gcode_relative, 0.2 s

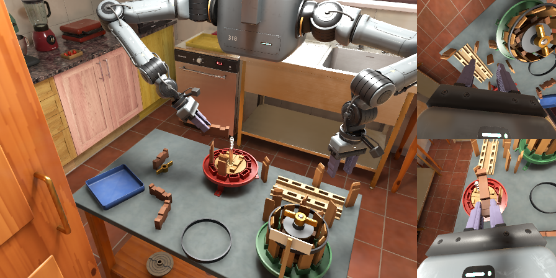R 278 -85 1075, -22 67 -71, 95 31 0, 19. L 330 420 1101, 0 0 -100, 71 -71 0, 48. Base. Camera 1162 419 1731, -71 -40 -58, -49 87 0

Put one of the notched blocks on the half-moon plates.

T1 G91 G1 X-45.4 Y26.3 Z1.7 A0.0 B0.1 C-8.3 S0.0
